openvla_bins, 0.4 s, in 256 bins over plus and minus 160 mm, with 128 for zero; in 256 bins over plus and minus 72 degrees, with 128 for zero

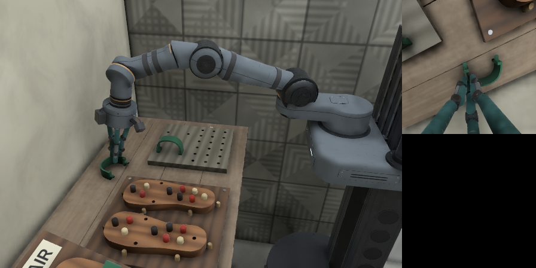R -280 75 1073, -20 84 50, 12 53 -84, 9. Camera 648, 0 -84 -54

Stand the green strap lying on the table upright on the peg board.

133 103 114 127 132 130 13
